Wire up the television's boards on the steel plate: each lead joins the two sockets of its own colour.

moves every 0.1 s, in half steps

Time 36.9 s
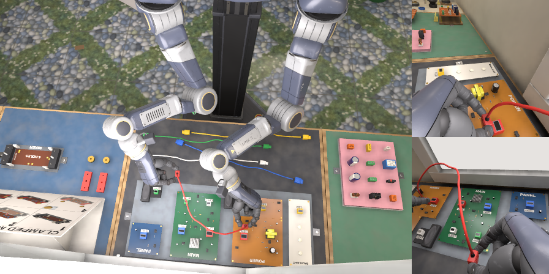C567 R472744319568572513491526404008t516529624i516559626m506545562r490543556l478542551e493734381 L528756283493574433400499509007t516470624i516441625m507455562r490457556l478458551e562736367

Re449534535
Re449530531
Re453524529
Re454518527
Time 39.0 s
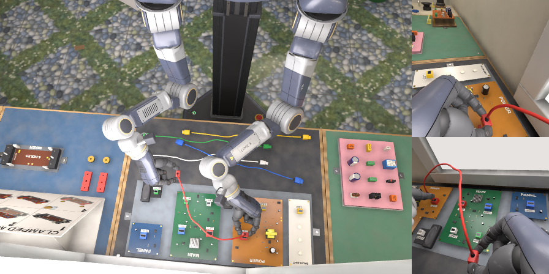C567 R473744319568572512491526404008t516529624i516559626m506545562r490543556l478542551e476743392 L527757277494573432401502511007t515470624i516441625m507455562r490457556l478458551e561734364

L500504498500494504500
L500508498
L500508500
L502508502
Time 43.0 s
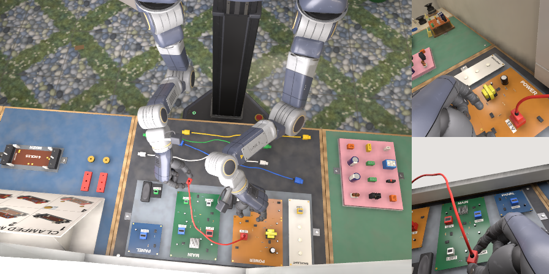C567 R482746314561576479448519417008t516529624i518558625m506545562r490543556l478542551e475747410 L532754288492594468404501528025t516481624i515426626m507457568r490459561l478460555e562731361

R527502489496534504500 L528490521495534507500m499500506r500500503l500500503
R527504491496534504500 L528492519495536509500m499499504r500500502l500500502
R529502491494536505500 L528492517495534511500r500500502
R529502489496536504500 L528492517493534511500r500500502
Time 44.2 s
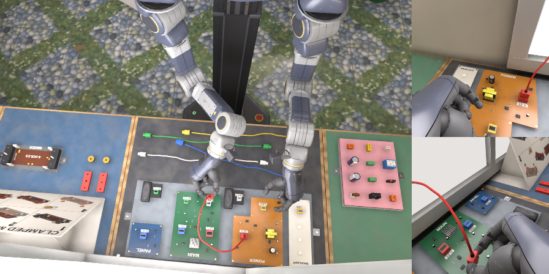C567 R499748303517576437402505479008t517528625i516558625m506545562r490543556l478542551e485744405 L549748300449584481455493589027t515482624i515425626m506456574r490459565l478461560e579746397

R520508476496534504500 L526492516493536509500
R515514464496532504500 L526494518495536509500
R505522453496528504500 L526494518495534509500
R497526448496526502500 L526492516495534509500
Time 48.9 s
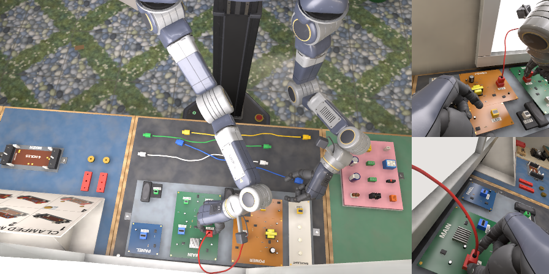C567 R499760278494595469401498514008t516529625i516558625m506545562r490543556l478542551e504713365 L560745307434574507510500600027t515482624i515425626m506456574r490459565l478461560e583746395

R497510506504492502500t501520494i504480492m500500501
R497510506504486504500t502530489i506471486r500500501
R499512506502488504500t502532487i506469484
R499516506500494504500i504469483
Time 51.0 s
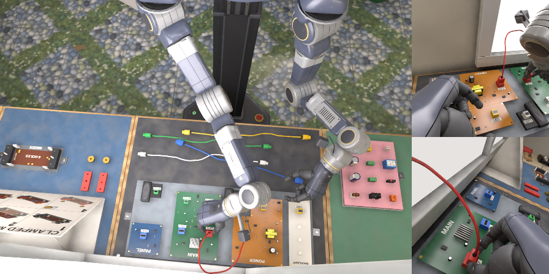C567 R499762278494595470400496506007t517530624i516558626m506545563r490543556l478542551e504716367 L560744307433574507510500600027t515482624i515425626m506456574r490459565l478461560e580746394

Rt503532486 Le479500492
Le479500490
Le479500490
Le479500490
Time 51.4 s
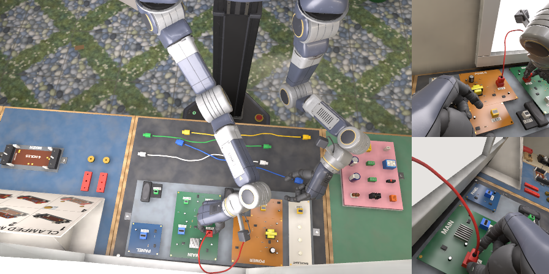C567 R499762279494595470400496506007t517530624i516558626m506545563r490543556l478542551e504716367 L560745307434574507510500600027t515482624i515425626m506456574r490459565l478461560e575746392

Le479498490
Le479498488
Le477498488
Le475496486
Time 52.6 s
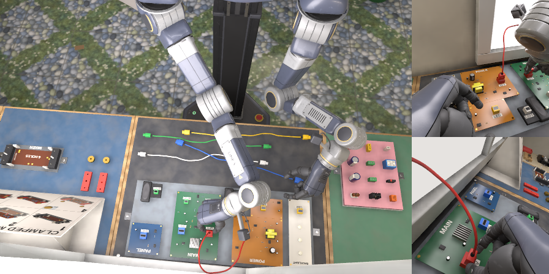C567 R499761280494595470400496506011t518527625i517560626m506545563r490543556l478542551e505717369 L560744310442581506510500600027t515482624i515425626m506456574r490459565l478461560e563745389

R499470546502498502500t499495500i499508500m500499502r500499501l500499501 L491494533497500466500
R493468555504494504500t498489500i499514500m500500502r500499502l500500503 L489494535496500464500
R485472554509488507500t498492500m500499504r500498506l501498505 L489492533496500464500
R479480550513482511500t498496500m500499507r500499504l501499503 L489494531499500466500
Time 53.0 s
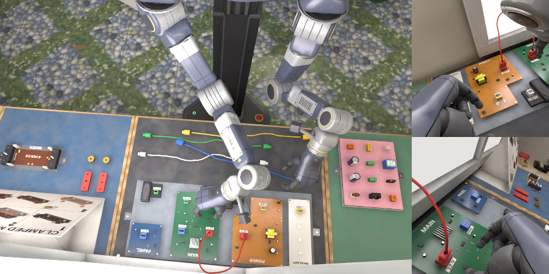C567 R497755291493596473400493501025t516519625i516572626m506545565r490542558l478541554e505725378 L559743317465594503509500600027t515482624i515425626m506456574r490459565l478461560e565746396

R473486547518478514500m500499508r500499507l501498505 L489496533499500466500
R468488543520474516500r500499505 L489496533496500464500
R468490543520472516500m500500503 L489496533496500464500
R470490545518474516500r500500502l500500501 L489496533498498464500
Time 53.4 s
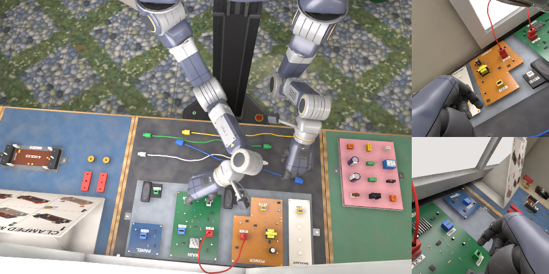C567 R491752301486598485404483480026t515518625i515575626m506544573r490540565l479539559e500733385 L558743324491600501509500600027t515482624i515425626m506456574r490459565l478461560e568747402

R470490543518474516500m500500501l500500501 L489496533498498464500
R468490541520474516500 L489496533496500464500
R468490543520474516500 L489498533496500464500
R468490545520474516500 L491498533498500464500
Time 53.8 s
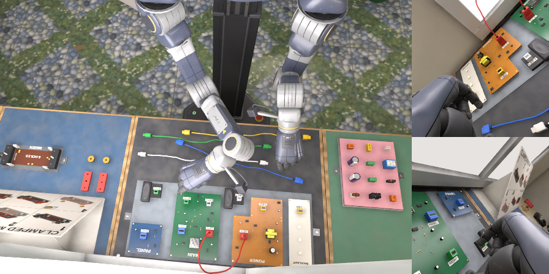C567 R483750311476597495412476458026t515518625i515575626m506544574r490540566l478539560e494739392 L557742330519598499508500600027t515482624i515425626m506456574r490459565l478461560e571747406

R470490545520474516500 L491498533499500466500
R470492543520474516500 L491498533499500466500
R470492543520474516500 L491500533496498464500
R470490543520474516500 L491500533496498464500
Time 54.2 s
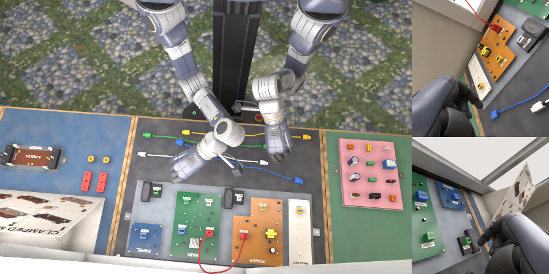C567 R476748321464593503426474438026t515518625i515575626m506544574r490540566l478539560e487743400 L556742338544590497507500600027t515482624i515425626m506456574r490459565l478461560e573747407

R470490545520474514500 L491500533498500464500
R468492545520474514500 L493498533498500464500
R470492545518474516500 L493498531497498468500
R470492543518474516500 L492500525497498472500
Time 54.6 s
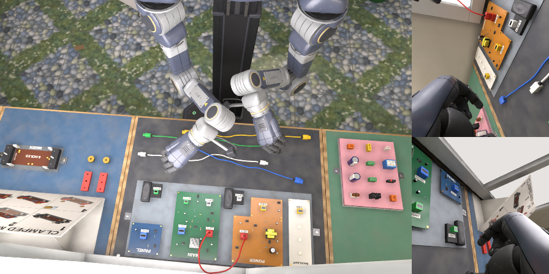C567 R469746330452588508444476421026t515518625i515575626m506544574r490540566l478539560e478746408 L555741344566575495507500600027t515482624i515425626m506456574r490459565l478461560e575747407

R472492541518474516500 L496502519498500480500
R472492541518476514500 L499500512501500488500e497500506
R472492543520476514500 L501500506501500494500e495500507
R472492545520474516500
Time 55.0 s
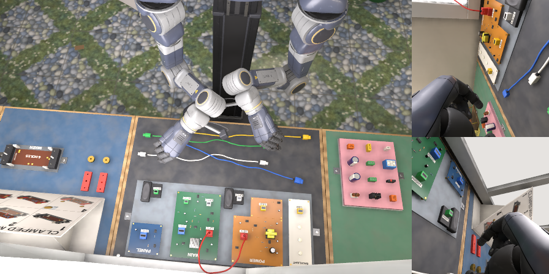C567 R462744340441580509463483408026t515518625i515575626m506544574r490540566l478539560e470747417 L555741347574567495507500600027t515482624i515425626m506456574r490459565l478461560e574747408

R471490547520474516500
R471492547520474514500
R472492543518476514500
R476492539516478515500
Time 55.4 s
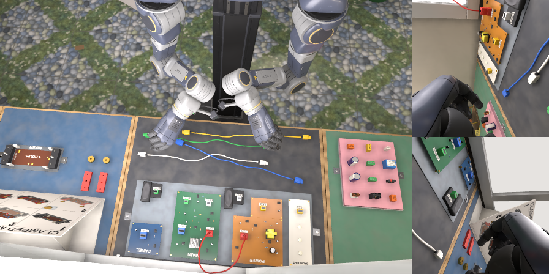C567 R455742349430571507484494401026t515518625i515575626m506544574r490540566l478539560e460746427 L555741347574567495507500600027t515482624i515425626m506456574r490459565l478461560e574747408

R481494530511484511500
R488496519507490505500
R495498509504496502500
hold
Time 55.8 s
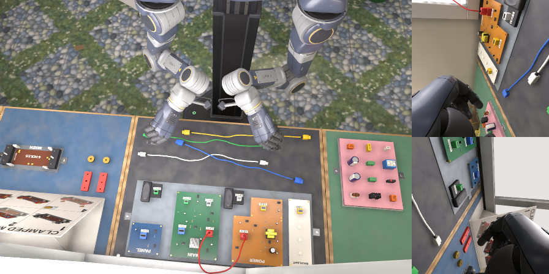C567 R452741354426567505493500400026t515518625i515575626m506544574r490540566l478539560e455744432 L555741347574567495507500600027t515482624i515425626m506456574r490459565l478461560e574747408

hold
hold
hold
hold
R502500502 L502500504
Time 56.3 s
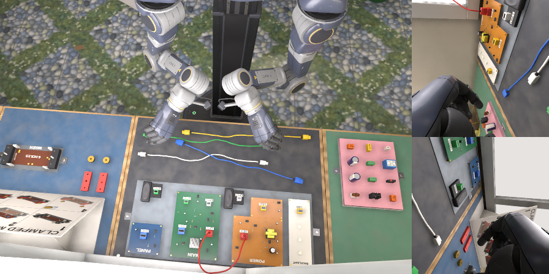C567 R452741354426567505493500400026t515518625i515575626m506544574r490540566l478539560e455744432 L555741347574567495507500600027t515482624i515425626m506456574r490459565l478461560e574747408

hold
hold
hold
B497504500
B491515500
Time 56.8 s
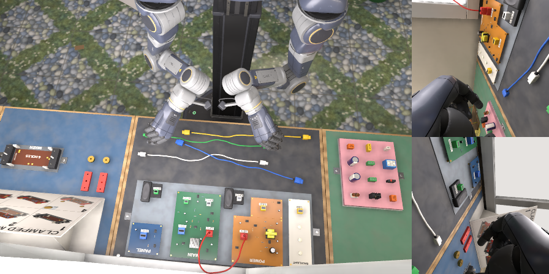C567 R452741354426567505493500400026t515518625i515575626m506544574r490540566l478539560e455744432 L555741347574567495507500600027t515482624i515425626m506456574r490459565l478461560e575747408

L504498504 B483528500
B477539500
R513494507 B474544500
B474543500
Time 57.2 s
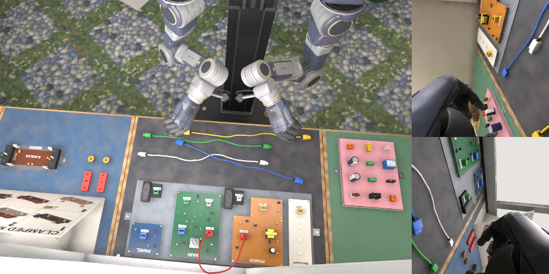C567 R470741362426567505493500400026t515518625i515575626m506544574r490540566l478539560e472744440 L573741355574567495507500600027t515482624i515425626m506456574r490459565l478461560e592747416

B478537500
R492502499500500500500 B485526500
B494511500
R492504497
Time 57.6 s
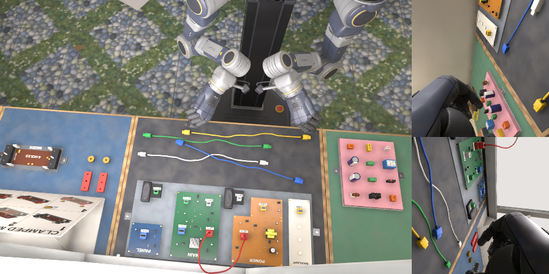C567 R483740368425567505493499400026t515518625i515575626m506544574r490540566l478539560e484744446 L586741361574567495507500600027t515482624i515425626m506456574r490459565l478461560e604747422

hold
hold
hold
hold
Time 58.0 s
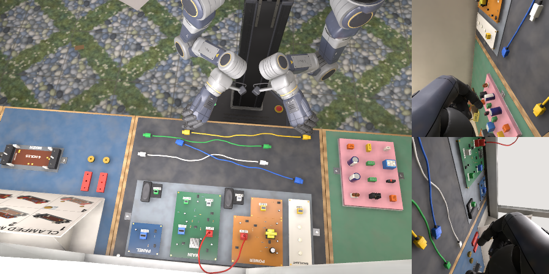C567 R481741367426567505493500400026t515518625i515575626m506544574r490540566l478539560e483744445 L584741360574567495507500600027t515482624i515425626m506456574r490459565l478461560e603747421

hold
hold
hold
R500512502 L500512502
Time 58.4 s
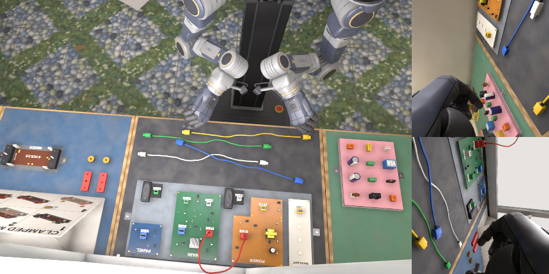C567 R481741367426567505493500400026t515518625i515575626m506544574r490540566l478539560e484744446 L584741361574567495507500600027t515482624i515425626m506456574r490459565l478461560e604747421

R502526502 L502526502
R502544502 L502546502
R502560502 L502562502
R502568500 L502568504
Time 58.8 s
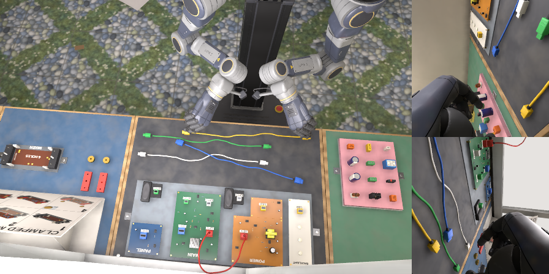C567 R482751367426567505493500400026t515518625i515575626m506544574r490540566l478539560e479742450 L585751360574567495507500600027t515482624i515425626m506456574r490459565l478461560e610747422

R502566500 L502566504
R502552502 L502550502
R502532502500498500500 L502532502500498500500
R502514502 L500516502
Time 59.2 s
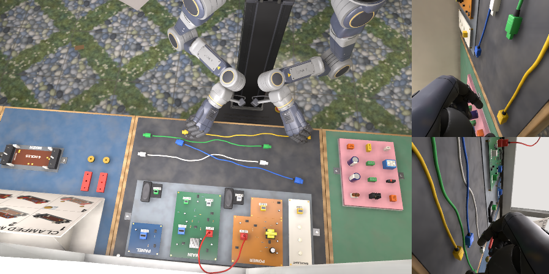C567 R482762367426567505493500400026t515518625i515575626m506544574r490540566l478539560e477741453 L585762361575566496506500600027t515482624i515425626m506456574r490459565l478461560e615746423

hold
hold
hold
hold
R500510500t500505500i500495500 L500508500t500496501i500506500
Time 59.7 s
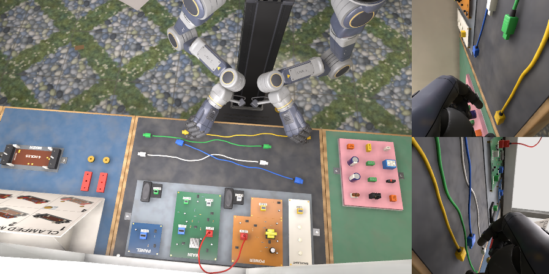C567 R482763367426567505494500400026t515518625i515575626m506544574r490540566l478539560e477741453 L585763361575567496506500600027t515482624i515425626m506456574r490459565l478461560e615746423

R500520500 L500518500
R502522500t500505500i500494500 L502522502498500502500t500496500i500507499
R502520500t500505500i500494500 L502520502t500495500i500507500
R502516502t500505500i500494500 L500516502t500495500i500506500
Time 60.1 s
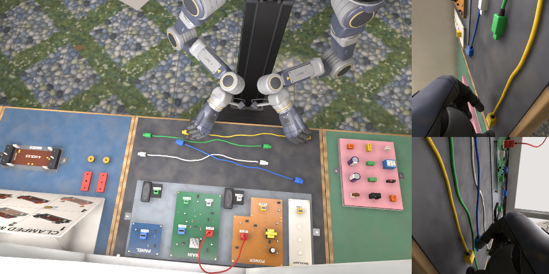C567 R482767366426567505494500400017t515524625i516568626m506544574r490540566l478539560e476740453 L585767361574567495506501600018t516477624i515432625m506456574r490459565l478461560e617746424

R500510502t500505500i500494500 L500512500t499496500i500505500
R500506502t500505500i500494500 L500508500t499495500i500506500
R500504502t500505500i500494500 L500504502t499495500i500506500
Rt499505500i500494500 Lt500495500i500506500
